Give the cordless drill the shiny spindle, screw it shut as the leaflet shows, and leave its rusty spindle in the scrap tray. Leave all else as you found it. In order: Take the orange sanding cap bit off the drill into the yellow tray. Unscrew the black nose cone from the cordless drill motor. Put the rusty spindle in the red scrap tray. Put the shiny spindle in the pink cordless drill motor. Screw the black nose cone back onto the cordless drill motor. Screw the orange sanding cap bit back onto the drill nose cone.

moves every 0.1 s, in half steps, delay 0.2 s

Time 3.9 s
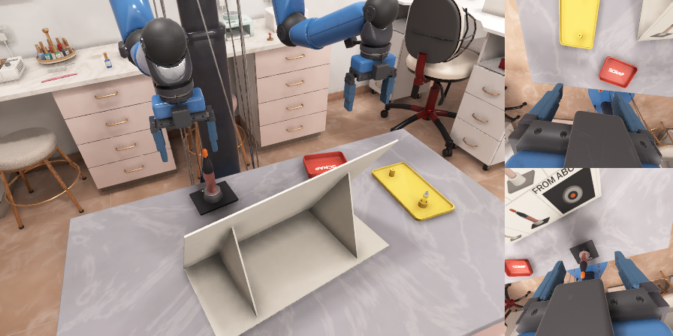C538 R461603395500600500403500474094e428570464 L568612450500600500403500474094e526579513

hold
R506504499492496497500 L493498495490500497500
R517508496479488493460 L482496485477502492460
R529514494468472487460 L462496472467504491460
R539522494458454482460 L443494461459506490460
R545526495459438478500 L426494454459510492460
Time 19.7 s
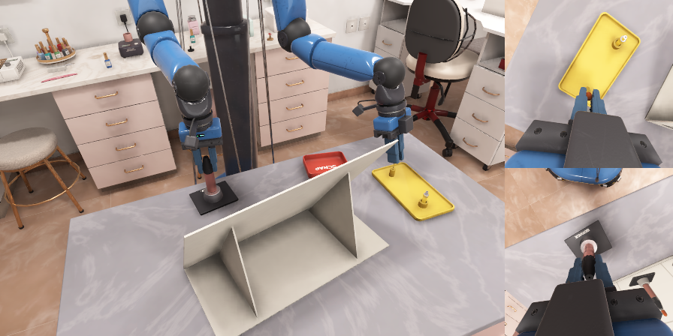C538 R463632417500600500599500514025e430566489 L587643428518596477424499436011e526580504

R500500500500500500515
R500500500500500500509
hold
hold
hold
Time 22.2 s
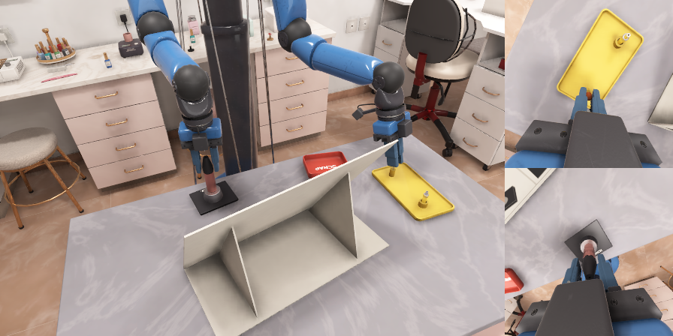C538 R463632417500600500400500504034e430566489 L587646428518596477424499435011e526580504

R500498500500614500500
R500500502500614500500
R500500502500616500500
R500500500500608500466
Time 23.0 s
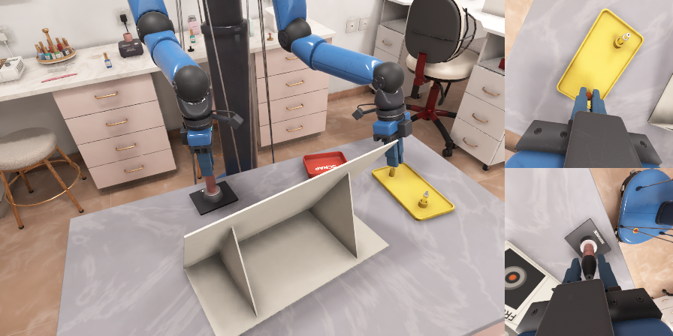C538 R463633417500600500498500600034e430566489 L587646428518596477424499435011e526580504

R500498500500500500500
R500498500500492500500
R500498500500452500500
R500498500500408500500
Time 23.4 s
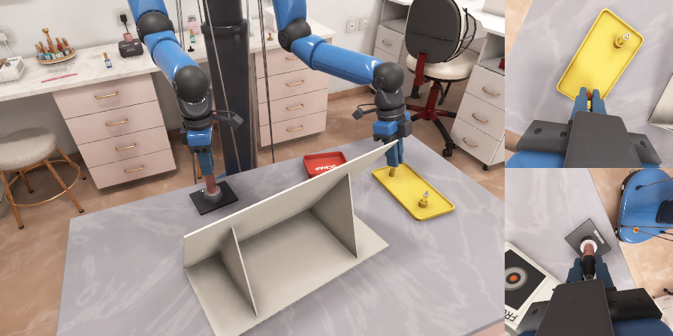C538 R463633417500600500497500600025e430566489 L587646428518596477424499435011e526580504

R500498500500388500500
R500498500500384500500
R500498500500384500500
R500498500500384500500
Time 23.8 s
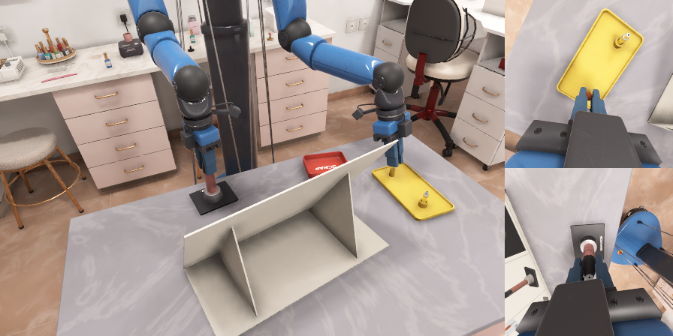C538 R463633417500600500435500576025e430566489 L587646428518596477424499436011e526580504

R500498500500384500500
R500498500500384500500
R500498500500386500500
R500498500500386500500
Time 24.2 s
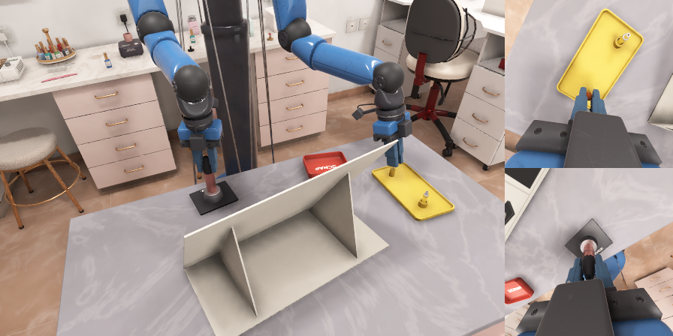C538 R463632417500600500400500498025e430566489 L587646428518596477424499436011e526580504

R500498500500384500500
R500498500500384500500
R500498500500384500500
R500498500500384500500
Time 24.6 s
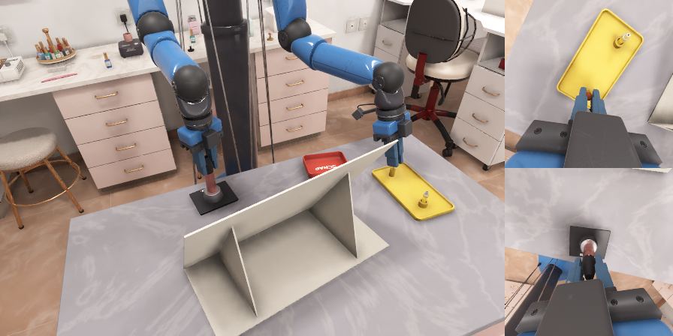C538 R463632417500600500437500422025e430566489 L587646428518596477424499436011e526580504

R500498500500384500500
R500498500500384500500
R500498500500384500500
R500498500500384500500
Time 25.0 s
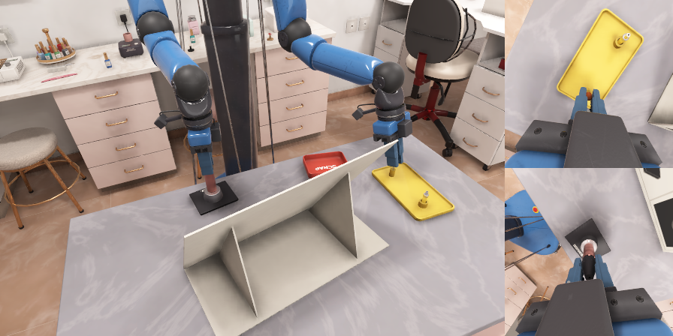C538 R463632417500600500520500402025e430566489 L587646428518596477424499435011e526580504

R500498500498384500500
R500498502498384500500
R500498500500384500500
R500498500500392500500
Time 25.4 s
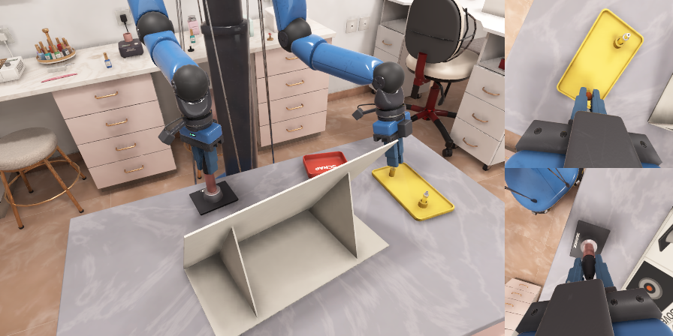C538 R463632417500600500583500443025e430566489 L587646428518596477424499435011e526580504

R500498502500432500500
R500498502500476500500
hold
hold
